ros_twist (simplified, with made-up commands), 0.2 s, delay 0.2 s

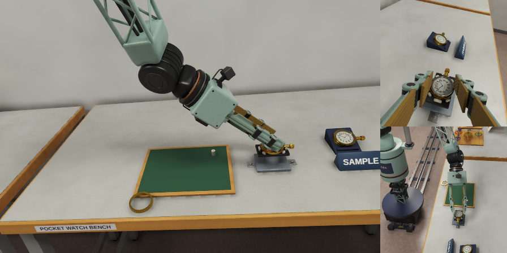R 658 717 91, 75 13 -65, 17 -98 0, 51. Camera 515 73 489, -9 87 -48, 99 5 -9

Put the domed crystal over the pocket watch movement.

twist: {linear: {x: 0.000, y: 0.002, z: -0.004}, angular: {x: 0.00, y: -0.04, z: 0.00}}
gripper: {position: 0.047}
